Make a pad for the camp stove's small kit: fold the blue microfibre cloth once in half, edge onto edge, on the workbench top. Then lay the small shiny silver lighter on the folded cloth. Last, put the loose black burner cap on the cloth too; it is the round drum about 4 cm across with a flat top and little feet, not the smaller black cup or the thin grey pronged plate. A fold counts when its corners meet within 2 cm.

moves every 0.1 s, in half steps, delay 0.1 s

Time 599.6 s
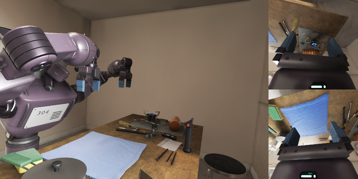C503 R445518438500600500543500590094e430485354 L484515540500600500544500590094e427502598

hold
R500502500 L500502500
Re496496499 Le499492502
R502504499e490490499 L502502501e497484503
Re484484500 L500502500e495476505
Re479480501 Le494470507
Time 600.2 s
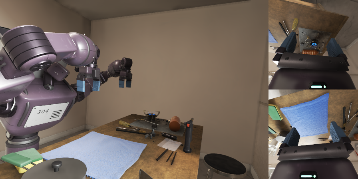C503 R445519438500600500543500590094e428484354 L484516541500600499544500590094e426500599

Re475476502 Le494464507
Re472472503 Le492460506
Re472472505 Le492458506
Re471470507 Le492458506
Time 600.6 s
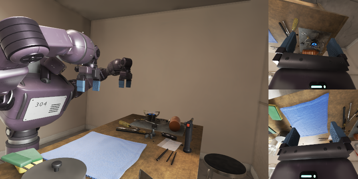C503 R445519438500600500543500590094e423478354 L484516540500600500544500590094e424492600

Re471472507 L502502501e496462507
Re471470509 Le496462507
R500500500e470466511 Le496460507
R500500500e475470510 L498500499e497464505
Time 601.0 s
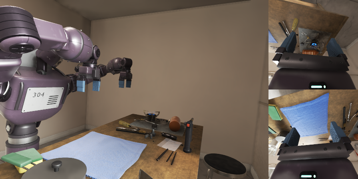C503 R445519438500600500543500590094e416471356 L484516540500600500544500590094e423484602

Re480476507 Le497472503
R502500501e486482507 L500500500e497478503
R502496501e490486506 L502498501e497484503
Re493490502 Le498490501
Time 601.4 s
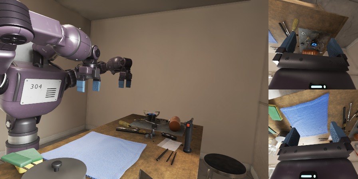C503 R445519438499600500543500590094e413467358 L484516540500600500544500590094e422478602

hold
hold
hold
hold
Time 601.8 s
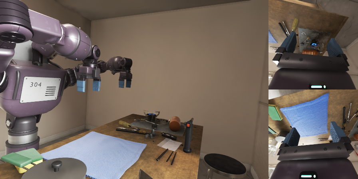C503 R445519438499600500543500590094e413467358 L484516540500600500544500590094e422478602

hold
R494506492501508496493 L489504489479502503494e484516512
R490514485503516495483 L479510478459504508487e471536523
R482520481506522491500 L468510473444504510500e463556529
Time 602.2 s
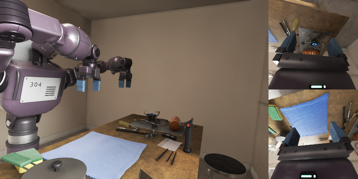C503 R444520437501600501547499588094e411466356 L482516539499600490545509589093e419481605

R481524478507524489470 L466512466435506512486e461572531
R481528472509528490500 L467510462430506512500e464586528
R479530470509532488489 L465508460428506512491e463586523
R480532466509534488500 L466504458428506512500e464574517
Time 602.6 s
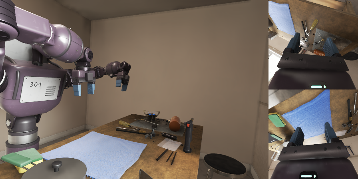C503 R440526432510599506564489576055e405468348 L475519531489581442545556569064e412498610

R478536465511534490500 L466500458428506514492e468568512
R481540462511534497500 L468498456426506513500e473576507
R484546459512534501500 L468498448425508511500e481584501
R485546457512534501500 L462494426430520500500
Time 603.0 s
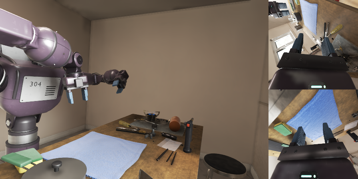C503 R436533425516598510578481559055e398472339 L469519523480545413542584535056e406513612

R483546456510532501500 L455492405437530487500
R485536463506528502500 L459492396449530480500e564574470
R485530471503524503500 L469496401460526481500e575546468
R488524474501526502500 L473504406466524481500e583534462
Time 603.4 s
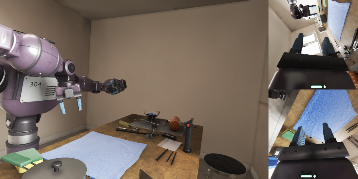C503 R433541417517598513590479539055e391478332 L460518504465509407551585489056e418528606

R489524472499528504500 L471520405473526476500e587536455
R486526474498532506500 L470536409487526472500e586540449
R486526474498534508500 L475546425511526459500e587516447
R485526471498536508500 L479552440535524447500e583492454
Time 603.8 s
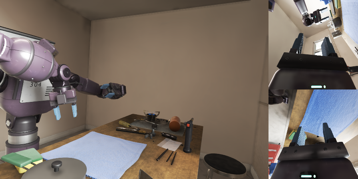C503 R430547411516598509597482519055e388480330 L455523484449503414560572466056e436535596

R483526471497534505500 L480554449545520440500e582462456
R482528473497534505500 L483556454545520442500e582462449
R486526474498532506500 L487554457544520445500e582476439
R488524476498528506500 L490554460543518447500e581482430
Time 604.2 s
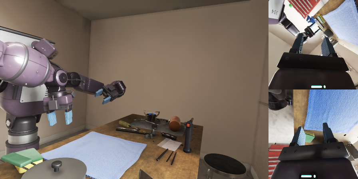C503 R426553405513599503599488492055e386482328 L450535473447553434583549474056e453530585

R487520478499524504500 L490552460541518447500e581480422
R487518480497524503500 L489552462539518446500
R489518480499522504500 L490554460539518446500
R492516483499520504500 L490554458541518449500
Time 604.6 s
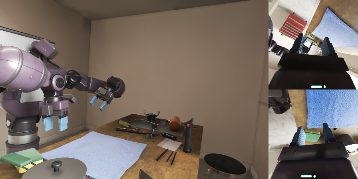C503 R424557400510600499596490475055e383485326 L448547464467586460593523473056e470527566

R492514483499518504500 L490552460538518450500
R491512487499516504500 L491548464535518454500
R492510490499512502500 L493540471529516460500
R494508490499510502500 L496530476523512467500
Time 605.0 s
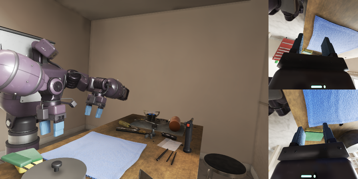C503 R422560398507600498593492465055e382486325 L447556457492598485594503466056e481529541

R496506493 L496522484516508477500
R497504497500504500500 L497514489512504487500e511490457
L499508496506502493500
R500500500
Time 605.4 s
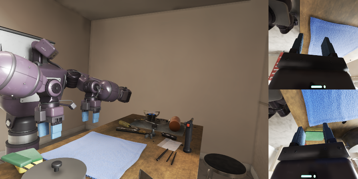C503 R422561396507600497592493461055e381487324 L446560454506600496592493461056e484528531

hold
L500500500
R500502500500500500488 L500502500500500500487
R499522504 L503522497
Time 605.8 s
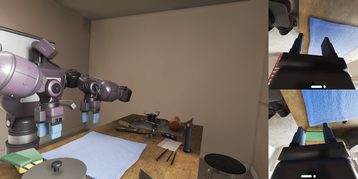C503 R422561396507600498592493461055e381487324 L446560454506600496592493460056e483528531

R500550508498500501483 L505550495502500501482
R500564508 L506564493
R502560507 L505560495
R499548504 L501546498
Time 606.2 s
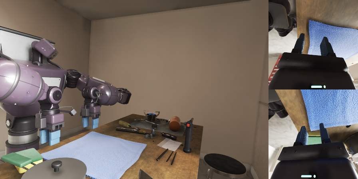C503 R422571398506600496592493461038e386495325 L447570453506600498592493460038e482535531

R499538502 L500536500
R500524500 L501524498
R500514500 L501512498
R500506500 L500506500
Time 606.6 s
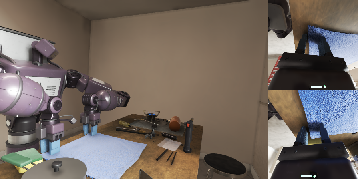C503 R422578398506600496592493461038e387499326 L447577453506600498592493460038e480537532

R500506500
L500504500
R500506500500502500492 L500504500500500500490
R504506499 L504504499
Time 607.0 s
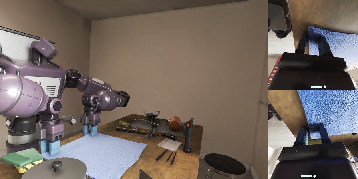C503 R422578398506600497592493461038e386499325 L447577453507600498592493460038e480537532

R507504496500500500482 L507504498500500500490
R512502495 L512504495
R514502493498500499475 L514502493
R509502496 L512502495499500502490
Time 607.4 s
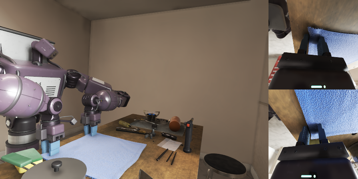C503 R423578398506600497592493460014e387499326 L449577452507600497591493460028e481537532

R509502496500500500495 L512502495499500502490
R510502494500500500495 L511502497500500500490
R508504494 L509502496
L507504498
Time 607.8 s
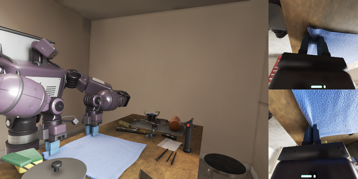C503 R425577397507600497592493461005e387499326 L451577452507600497591493460023e481537532

R502504499 L502504499499500502491
R502504499500500500490 L502504501500500500491
L502504499502500501491
L500504500502500501493
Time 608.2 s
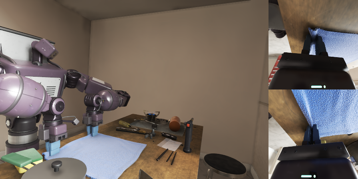C503 R425577397507600497592492461005e387499326 L451577451507600497591492460009e481536532

L500504500499500502495
L500504500499500502495
hold
hold
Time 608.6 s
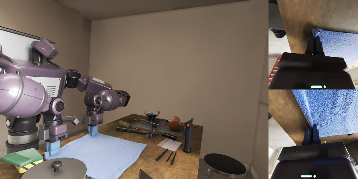C503 R425577397507600497592492461005e387499326 L451577451507600497591493460005e481536532

hold
hold
R510484494499502502500 L509488498502500501490
R519464491 L519468493
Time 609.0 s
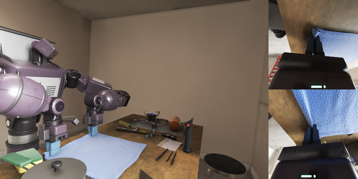C503 R425577397507600497592493461005e386498325 L451576451506600497591493460005e481536532

R535442485501500502500 L535444485501500502500
R544430481501500504500 L544432481503500503500
R556430476 L556432476
R564440471501500502500 L564440471501500502500
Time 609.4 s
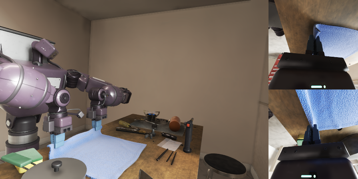C503 R435563393504600497591495460004e386490326 L461563447505600499592495460004e484527529

R573452468501500502500e510472509 L573452468
R578460465501500502500 L578462465501500502500
R582476464501500502500 L581478462
R585488461501500502500 L583490460501500502500
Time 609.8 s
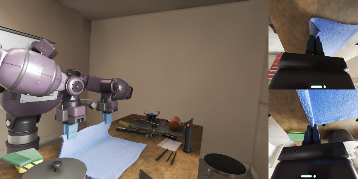C503 R449555386503600498592497460004e389487328 L474555441503600499592497460004e486522525

R583506460501500502500 L583506462
R583518462 L582520464501500502500
R575534466501500502500e541524525 L575536466
R568542471 L566542470
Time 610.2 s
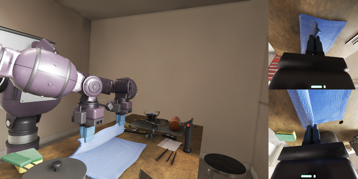C503 R466557379501600499592499460004e396491333 L492556434501600500592500460004e486522518

R552542477 L552542477500500500500
R538538483500500500500 L538540483
R526528488 L526530488
R516520494 L515518492500500500500
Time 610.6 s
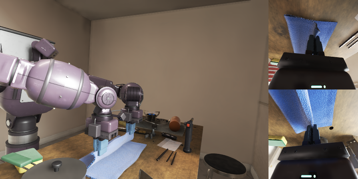C503 R477565374500600500592500460004e402496336 L502564429500600500592500460004e486525513

R507508498 L505508497
hold
L500502500
R500502500499500502500
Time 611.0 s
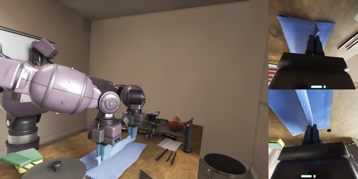C503 R478566373500600500592500460004e402497337 L503566429500600500592500460004e485525513

hold
hold
hold
R505518497502500501500 L511518497
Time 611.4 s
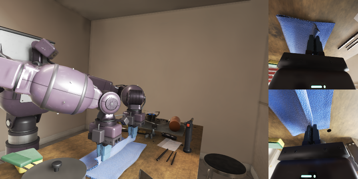C503 R478567373500600499592500460004e403497337 L503566428500600500592500460004e485525512

R512536493 L522534494499500502500
R517542492 L524542494
R516530494501498498516 L522530496500500500516
R512514495 L518514496
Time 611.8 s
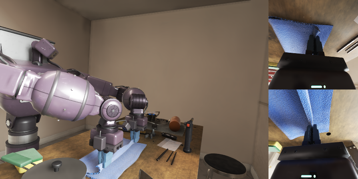C503 R481573372499600500592501460004e405502338 L507572427499600500592501460004e485528510

R512506493500500500534 L516504494500500500534
R519502491 L517504490
R520502493500500500531 L519504491500500500532
R519500493 L519500491
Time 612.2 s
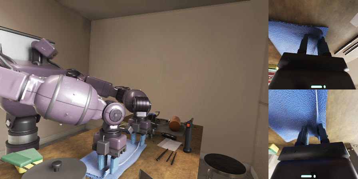C503 R484574371500600500592500460045e407503340 L511574426499600500592501460045e484528507

R517498492500500500500 L519498493
R512500495
hold
L500500500
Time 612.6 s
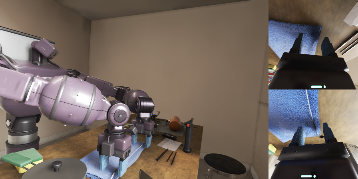C503 R487574369500600500592500460056e408504341 L514574425499600500592501460056e484528506

hold
R500496500 L501494498
R501476498 L501472498
R501448498 L502442501
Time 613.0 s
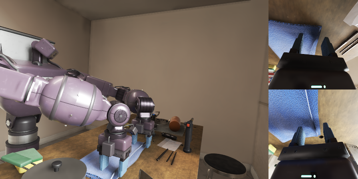C503 R487574369500600500592500460056e408503341 L514573425500600500592501460056e485527506

R498422499 L508418510
R492410500 L515414523498496499497e511452520
R477408492 L529432545498482499500
R458412487 L539458564498468499500
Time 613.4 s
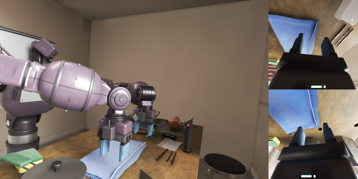C503 R486557369500600500592500460056e404493339 L516556428500600499593499463056e487518510

R437422481500500500500e439448459 L549478581498460501500
R424432475e429450456 L556484592496458499494
R420442474 L561486597496458499500
R426448476 L561484597496458499497
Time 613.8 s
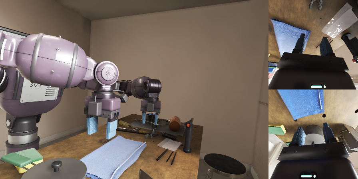C503 R472542364500600500592500460056e391483330 L526551445501600497600499490046e487516525

R439458482 L559486597496458499500
R450468485 L559488597496458499496
R466478489 L562486595496458499500e490482553
R478484490 L562486595496460499497e490480547
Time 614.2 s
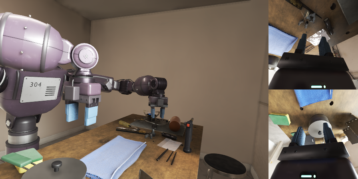C503 R460533361500600500592500460056e380479325 L539548466503600494598498521039e485514537

R489492495 L561486597496460499500e491482541
R496498499 L561488597498458499497
L561486597496456499500
L559486597496456499496
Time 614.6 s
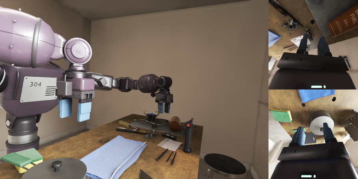C503 R458532360500600500592500460056e379479325 L551545486505600493587499549033e483511545

L553488597496452499500
L546492597496448499500
L538498599497452503500
L530502603497456510500
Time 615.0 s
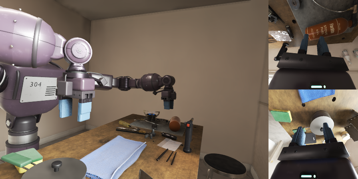C503 R458532360500600500592500460056e379479325 L561543507508599492565501576029e481509549

L515510606498456516500
L499518605498454522500
L483526601498452524500
L478530591498454524500e489500524
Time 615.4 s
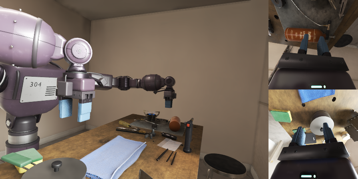C503 R458532360500600500592500460056e379479325 L562546531496599490531511594029e480509552

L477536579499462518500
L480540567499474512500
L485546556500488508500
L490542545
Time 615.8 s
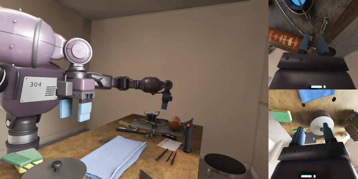C503 R458532360500600500592500460056e379479325 L558553545488599487511514598029e478512557

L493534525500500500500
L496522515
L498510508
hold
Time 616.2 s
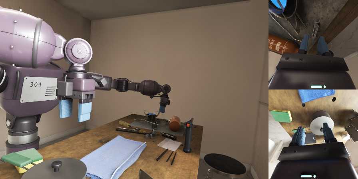C503 R458532360500600500592500460056e379479325 L557559550488598487510514598029e476514559

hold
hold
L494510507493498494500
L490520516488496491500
